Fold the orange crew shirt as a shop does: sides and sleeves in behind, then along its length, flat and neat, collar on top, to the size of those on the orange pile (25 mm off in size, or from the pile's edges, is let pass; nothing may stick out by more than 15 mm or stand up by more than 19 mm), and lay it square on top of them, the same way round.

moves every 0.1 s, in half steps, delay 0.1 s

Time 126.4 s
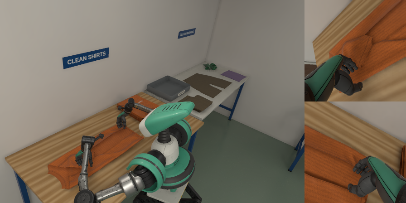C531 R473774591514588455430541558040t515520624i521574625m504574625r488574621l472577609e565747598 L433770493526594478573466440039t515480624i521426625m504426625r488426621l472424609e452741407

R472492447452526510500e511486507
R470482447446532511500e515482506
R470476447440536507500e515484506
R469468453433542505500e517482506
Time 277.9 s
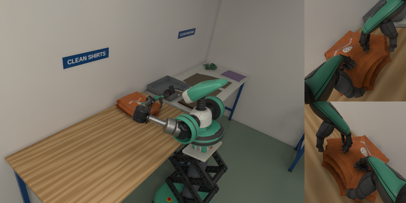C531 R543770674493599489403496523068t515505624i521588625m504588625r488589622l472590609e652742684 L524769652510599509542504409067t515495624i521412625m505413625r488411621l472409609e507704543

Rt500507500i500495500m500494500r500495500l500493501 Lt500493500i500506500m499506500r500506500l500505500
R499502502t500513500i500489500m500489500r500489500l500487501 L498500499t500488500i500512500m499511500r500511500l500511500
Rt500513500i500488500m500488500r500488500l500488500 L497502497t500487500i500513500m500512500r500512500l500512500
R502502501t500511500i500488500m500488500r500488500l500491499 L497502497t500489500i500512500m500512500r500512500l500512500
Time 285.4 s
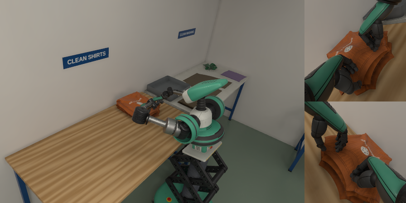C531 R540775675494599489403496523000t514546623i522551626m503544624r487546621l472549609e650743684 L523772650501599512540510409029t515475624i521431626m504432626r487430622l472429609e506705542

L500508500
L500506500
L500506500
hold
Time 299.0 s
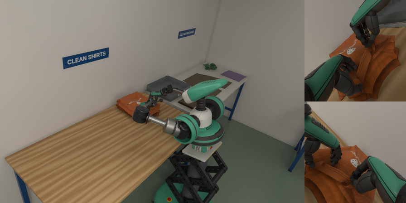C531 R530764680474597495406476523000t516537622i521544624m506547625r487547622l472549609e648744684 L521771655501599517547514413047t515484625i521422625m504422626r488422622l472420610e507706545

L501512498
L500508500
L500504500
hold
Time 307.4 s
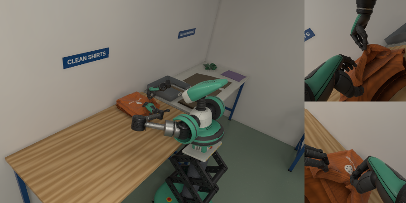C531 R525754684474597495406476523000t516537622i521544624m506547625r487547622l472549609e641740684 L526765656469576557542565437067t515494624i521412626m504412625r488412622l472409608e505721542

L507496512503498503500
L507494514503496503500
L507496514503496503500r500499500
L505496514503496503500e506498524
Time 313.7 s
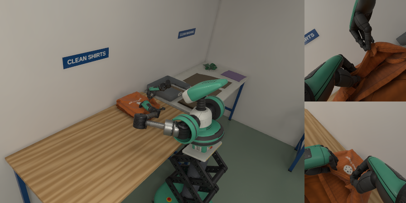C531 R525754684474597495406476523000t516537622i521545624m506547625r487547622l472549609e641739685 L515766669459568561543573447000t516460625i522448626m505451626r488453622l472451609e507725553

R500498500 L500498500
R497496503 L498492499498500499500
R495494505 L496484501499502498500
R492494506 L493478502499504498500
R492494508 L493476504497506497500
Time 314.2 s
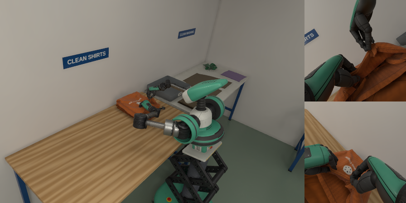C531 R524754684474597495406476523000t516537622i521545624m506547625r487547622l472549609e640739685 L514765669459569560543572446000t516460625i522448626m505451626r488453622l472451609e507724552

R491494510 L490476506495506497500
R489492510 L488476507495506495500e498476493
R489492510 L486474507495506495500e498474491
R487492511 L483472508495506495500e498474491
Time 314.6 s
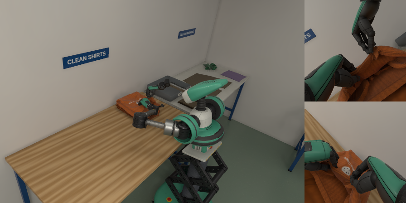C531 R522753686474597495406476523000t516537622i521545624m506547625r487547622l472549609e638739685 L512760670463572560543570442000t516460625i522448626m505451626r488453622l472451609e506720550

R487494511 L483470510495508495500
R487496511 L483474510495508495500
R486496513500498500500 L480476511493508494500
R486494513 L480478511493508494500
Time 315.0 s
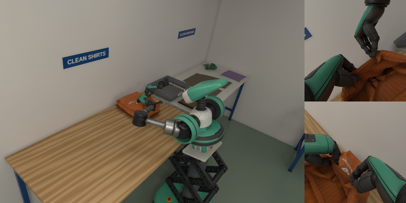C531 R520752688475597495406476523000t516537622i521545624m506547625r487547622l472549609e635738684 L509755672469575558542566438000t516460625i522448626m505451626r488453622l472451609e506716548

R489496512 L480478511493508494500
R489496510 L481482510495508495500
R492498508501498502500 L483484510495508495500
R492498508 L483488508495506495500
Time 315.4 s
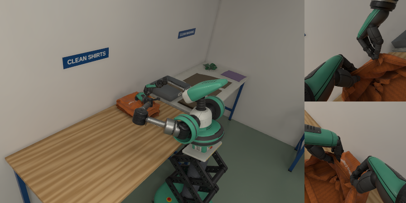C531 R517751691475597495405476522000t516537622i521545624m506547625r487547622l472549609e632737684 L505752674475579556541561432000t516460625i522448626m505451626r488453622l472451609e506712548

R492498506 L485488509497506497500
R492498506 L488490507497504497500
hold
Rt503524490 L499496502
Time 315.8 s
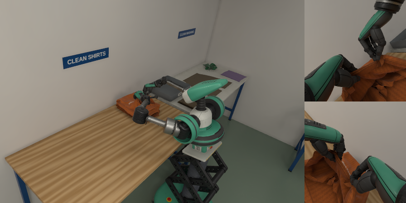C531 R515751692474596495405475521000t516537622i521545624m506547625r487547622l472549609e631737683 L502750676480581555540558429000t516460625i522448626m505451626r488453622l472451609e507709548

hold
hold
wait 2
R495500505 L493498504498502499500e503490505
R489500510 L487498509e504490509
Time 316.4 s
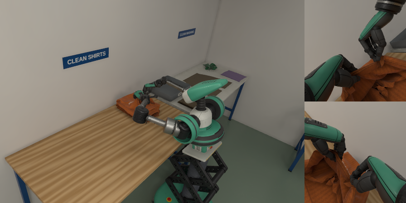C531 R515751692474596495405475521000t516538623i521545624m506547625r487547622l472549609e630737683 L502750676480582554540557428000t516460625i522448626m505451626r488453622l472451609e507709549

R486500513 L482498514498502499500e505488512
R484502512 L480500513497502497500
R481502516 L479498517495504497500
R481504518501500502500 L479500517
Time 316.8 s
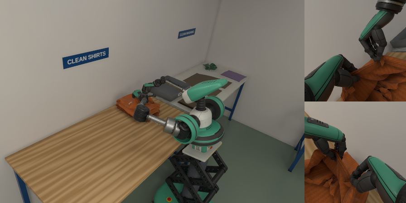C531 R512751695474596495405475521000t516538623i521545624m506547625r487547622l472549609e628737683 L499750679482583553539556427000t516460625i522448626m505451626r488453622l472451609e508707551

R479506517 L477502519497502497500
R479506517 L474504520495502497500
R479508517499500502500 L474504520495504497500
R481512518 L474508520494504498500
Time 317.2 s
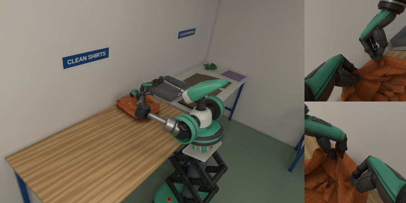C531 R508752698473596495406475521000t516538623i521545624m506547625r487547622l472549609e623736681 L495751683485585550539552424000t516460625i522448626m505451626r488453622l472451609e510705556

R481516516501500502500 L477512517494504498500
R483516516 L479512517
R486516513 L482514514497502497500
R487514511 L484516512
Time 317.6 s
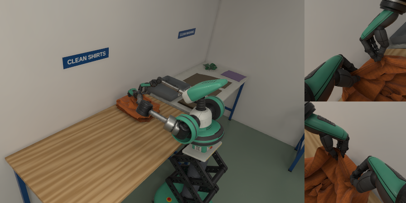C531 R504755701472596495406473520000t516538622i521545624m506547625r487547622l472549609e619737679 L490753687487587547538548421000t516460625i522448626m505451626r488453622l472451609e513703561

R487514509499500502500 L485512511496502499500
R492514508 L488514507
hold
hold
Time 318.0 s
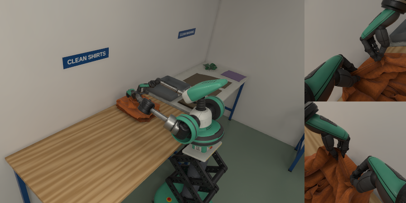C531 R502759703471596495406473520000t516538622i521545624m506547625r487547622l472549609e617737678 L487757689489589545537546419000t516460625i522448626m505451626r488453622l472451609e515702566

hold
hold
R500500500 L500500500
Lt503468484i497521491m500510495r500499500
L500498500t501483493i499507497m499497499r499490502l496490503
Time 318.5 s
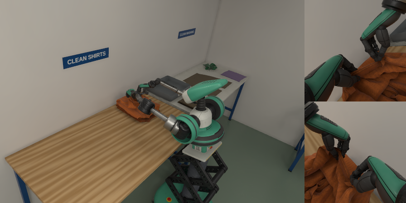C531 R501759704471596495406473520000t516538622i521545624m506547625r487547622l472549609e617737678 L487757689489589545537546419000t516460625i522448626m505451626r488453622l472451609e515702567

L501496498t499516501i500478502m500471503r498472503l495471503e497504497
L501494498t500538500i500458500m500460501r497456500l499460499e494508490
L501494496t501542500i499459498m501465499r500466499l502469496e494506492
Lt500530498i499477497m501482498r502482498l503483496e497502495
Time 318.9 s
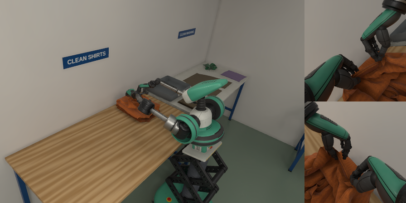C531 R501759704471596495406473520000t516538623i521545624m506547625r487547622l472549609e616737678 L487757689489589545537546419031t515474626i522428628m503426628r485426625l468423612e515703566

L502494499t500512498i499492498m501489498r502491498l503491496
L502494499i500498500
L502494499
L502492494l501500500
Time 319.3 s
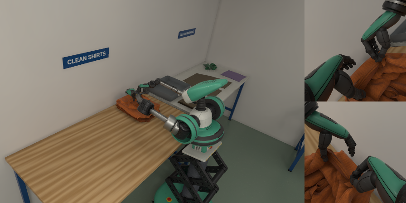C531 R501759704471596495406473520000t516538623i521545624m506547625r487547622l472549609e616737678 L487756689489589545537546419082t515502624i521404625m504405625r487404622l472404606e514703565

L504488491
L506480485
L508474484500498500500
L509472480
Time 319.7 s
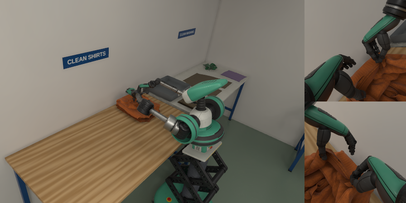C531 R501759704471596495406473520000t516538623i521545624m506547625r487547622l472549609e616737678 L488754687489589545537546419083t515502624i521404626m504404625r487403622l473404606e514702563

L512474476501498498500
L516480471500496500500
L519482468500496500500
L520484464500496500500
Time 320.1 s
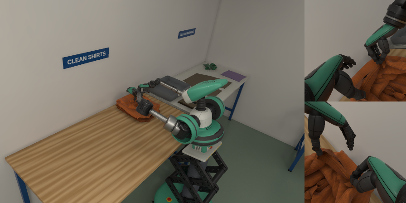C531 R501759704471596495406473520000t516538623i521545624m506547625r487547622l472549609e616737678 L490749682488589545539546420084t515502624i521404626m504404625r487403622l473404606e512699557

L523486460500494500500
L528488456499492502500e492490461
L529490454499490502500
L529494454499490502500
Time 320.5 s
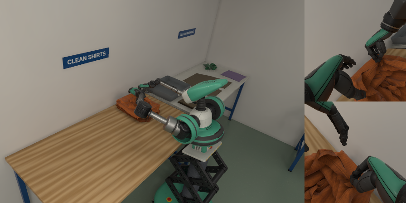C531 R501759704471596495406473520000t516538623i521545624m506547625r487547622l472549609e616737678 L494746674485588545542547422084t515502624i521404626m504404625r487403622l473404606e509698549

L530500454499490502500
L530506454498490501500
L530510456499490502500
L529516460499492502500e498498477
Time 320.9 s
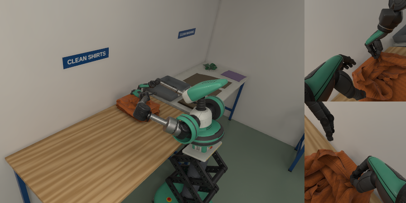C531 R501759704471596495406473520000t516538623i521545624m506547625r487547622l472549609e616737678 L500745665480588544547548426084t515502624i521404626m504404625r487403622l473404606e508698541

L527520461499492502500e498500483
L525520467498492501500
L524518471499494502500
L523522477500496500500
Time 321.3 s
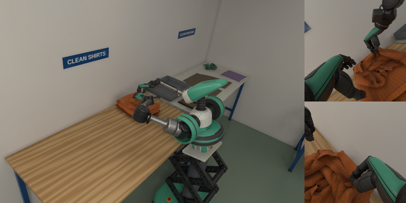C531 R501759704471596495406473520000t516538623i521545624m506547625r487547622l472549609e616737678 L505748657476587543551549429084t515502624i521404626m504404625r487403622l473404606e507699537

L518524478500496500500
L517524482500494500500
L517524484
L516524486500496500500
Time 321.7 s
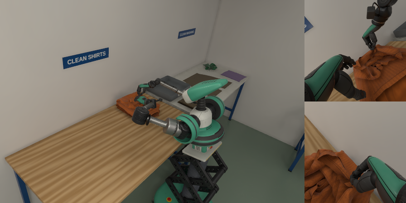C531 R501759704471596495406473520000t516538623i521545624m506547625r487547622l472549609e616737677 L508753653474587543553550431084t515502624i521404626m504404625r487403622l473404606e506702535

L514522487
L508514492499498502500
hold
hold
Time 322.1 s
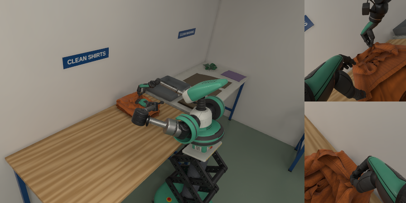C531 R501759704471596495406473520000t516538623i521545624m506547625r487547622l472549609e616737677 L511757650473587542554550432084t515502624i521404626m504404625r487403622l473404606e506704536

hold
L498500501502500501500
L497502503503500503500
L495506503505500505500
L497506503505498505500e500504508
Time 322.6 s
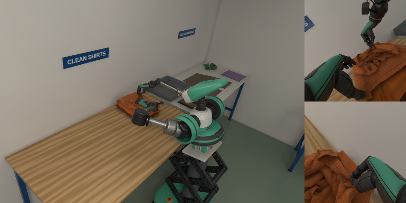C531 R501759704471596495406473520000t516538623i521545624m506547625r487547622l472549609e616737678 L511757651472586543554551433084t515502624i521404626m504404625r487403622l473404606e506705536

L495508503507498506500
L497506503507500506500
L495510503506500508500
L495508503506500508500
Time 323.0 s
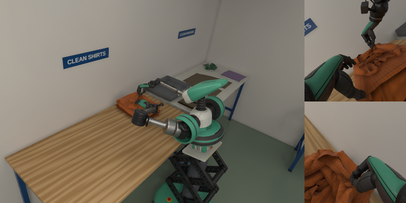C531 R501759704471596495406473520000t516538623i521545624m506547625r487547622l472549609e616737678 L510759651468583546552556435084t515502624i521404626m504404625r487403622l473404606e505706537

L495512503506500508500
L495512503509500506500
L495514503509498506500
L496514501507498506500
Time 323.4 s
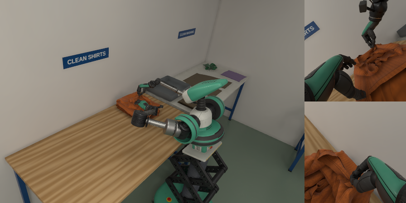C531 R501759704471596495406473520000t516538623i521545624m506547625r487547622l472549609e616737678 L509760652464579551549562438084t515502624i521404626m504404625r487403622l473404606e505709538

L498514501505500505500
L499514502505500503500e500508508
L499512502
L500510500501500502500
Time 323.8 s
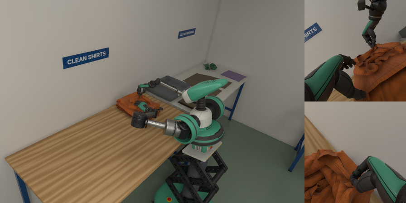C531 R501759704471596495406473520000t516538623i521545624m506547625r487547622l472549609e616737678 L508763653461575554547566441084t515502624i521404626m504404625r487403622l473404606e505712539

L500512500
L501512498
L500508500
hold
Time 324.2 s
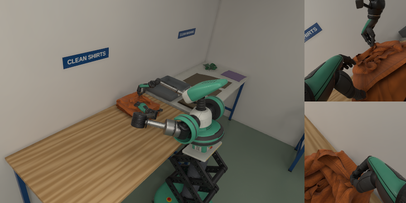C531 R501759704471596495406473520000t516538623i521545624m506547625r487547622l472549609e616737678 L508765653461574554546567442083t515502624i521404626m504404625r487403622l473404606e505714540

hold
hold
L499502502
L503502505t500502500
L504502507
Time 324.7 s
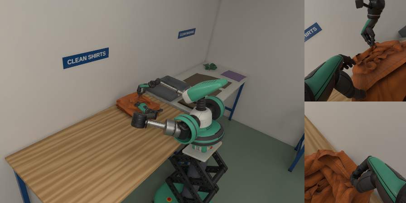C531 R501759703471596495406473520000t516538622i521545624m506547625r487547622l472549609e616737678 L508766653461575554547567442082t515501624i521404626m504404625r487403622l473404606e505714540

L506502508t501503501
L508502508
L510504509
L512504511t504503499
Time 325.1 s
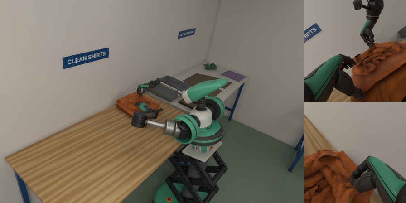C531 R501759703471596495406473520000t516538622i521545624m506547625r487547622l472549609e616737678 L509765654461574554546567442082t512501625i521404626m504404625r487403622l473404606e505714541

L512504511t505503499
L512504511t506504499
L512502511t506504499
L512502511e504498517
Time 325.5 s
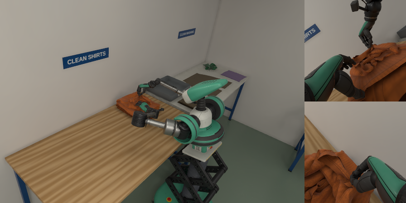C531 R501759704471596495406473520000t516538622i521545624m506547625r487547622l472549609e616737678 L511766656461574554546567442082t513501625i521404626m504404625r487403622l473404606e505714544

L512502511t506505499
L510502511
L508502508
L508502508
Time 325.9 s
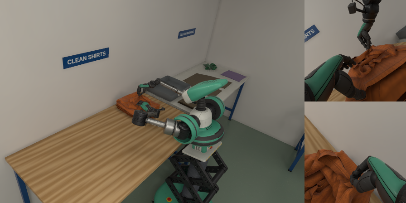C531 R501759704471596495406473520000t516538622i521545624m506547625r487547622l472549609e616737678 L513765659461574554546567442083t516502624i521404626m504404625r487403622l473404606e506714547

L507504506
L505504505t503504500
hold
hold
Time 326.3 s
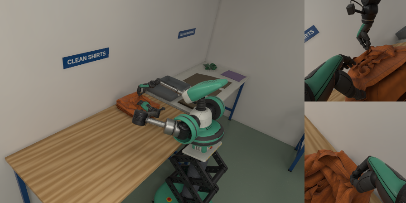C531 R501759703471596495406473520000t516538622i521545624m506547625r487547622l472549609e616737678 L514765659461574554546567442084t516503624i521404626m504404625r487403622l473404606e506714548

L502504501
hold
L504504501
L506504502
L510504503t503503499
L512504503
L514504504
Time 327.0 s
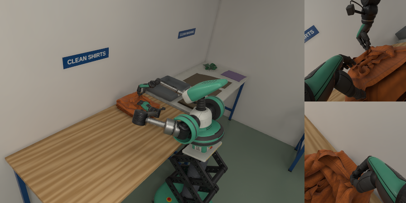C531 R501759703471596495406473520000t516538622i521545624m506547625r487547622l472549609e616737678 L514765660461574554546567442083t515502625i521404626m504404625r487403622l473404606e506714548

L514502504
L515502506
L515502506t502505500
L514502508
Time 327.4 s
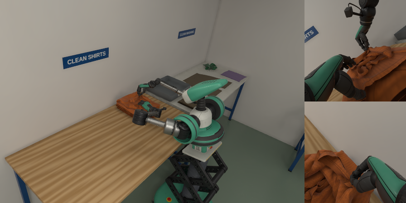C531 R501759704471596495406473520000t516538622i521545624m506547625r487547622l472549609e616737678 L517766660461574554546567442083t516502624i521404626m504404625r487403622l473404606e506715550

L514502508
L514504508
L513504507e505498514
L510504509t504505499
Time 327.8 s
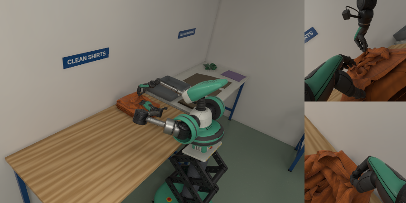C531 R501759704471596495406473520000t516538622i521545624m506547625r487547622l472549609e616737678 L519765662461574554546567442083t514502625i521404626m504404625r487403622l473404606e507715552

L508502508
L507504506
Lt505505499
hold
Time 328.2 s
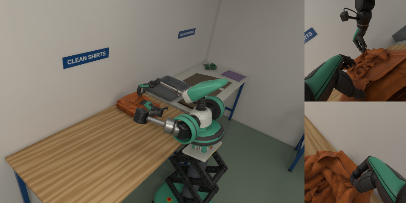C531 R501759704471596495406473520000t516538622i521545624m506547625r487547622l472549609e616737678 L520765663461574554546567442083t514502625i521404626m504404625r487403622l473404606e508715554

Lt506505499
hold
L502502501
L502492501
L502482501t505505499
L500474500
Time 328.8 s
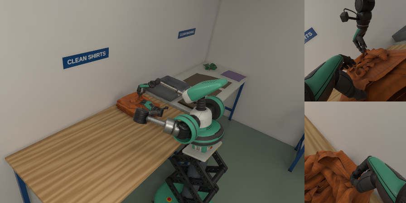C531 R501759704471596495406473520000t516538622i521545624m506547625r487547622l472549609e616737678 L521765663461575554546567442086t518505624i521404626m504404625r487403622l473404606e508715554

L499474498t497498501
L493476494499500498500t496496501
L490478489497500495500t496496501e498482485
L483478485495498495500e496476476
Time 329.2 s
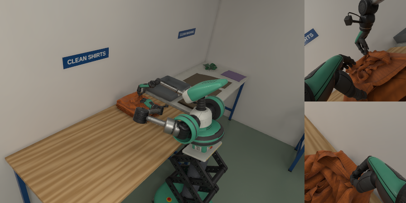C531 R501759704471596495406473520000t516538623i521545624m506547625r487547622l472549609e616737678 L520760662462575554547566441085t516504624i521404626m504404625r487403622l473404606e507713552

L480480480491498494500e495478472
L477476477489498493500e494478466
L474480475490498491500e495482464
L471476478492498492500e497480464
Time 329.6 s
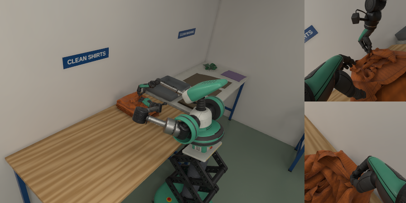C531 R501759704471596495406473520000t516538623i521545624m506547625r487547622l472549609e616737678 L516756658464580548551560438084t515503625i521404626m504404625r487403622l473404606e506708547

L473480478492500492500e499478465
L472480482491500494500
L467480483491498494500
L467484485492496492500
